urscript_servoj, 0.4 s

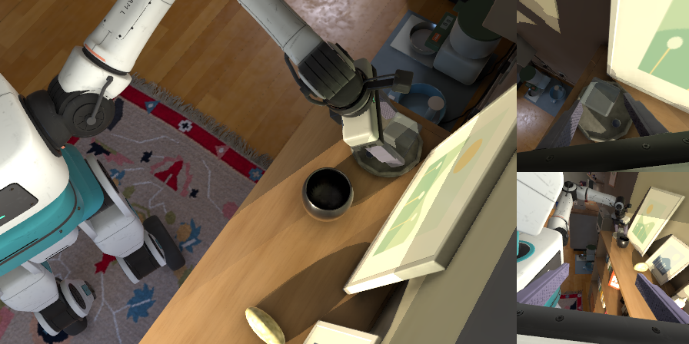R joints 82 36 -21 110 -55 87 -8, 311 -53 1347, -9 90 -43, 99 12 5, 128. L joints 23 124 -24 100 -85 70 58, 370 654 1138, 27 43 -86, 84 -54 0, 79. Torso joints 382. Camera 598 267 2017, -32 17 -93, 55 83 -4
servoj([1.4310, 0.6304, -0.3636, 1.9274, -0.9615, 1.5223, -0.1423]) # right
rq_move(0) # right
servoj([0.3957, 2.1575, -0.4175, 1.7445, -1.4780, 1.2228, 1.0126]) # left
rq_move(97) # left
set_torso([0.382])

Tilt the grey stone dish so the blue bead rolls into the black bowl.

servoj([0.3919, 2.1423, -0.4367, 1.7436, -1.4957, 1.2016, 1.0166]) # left
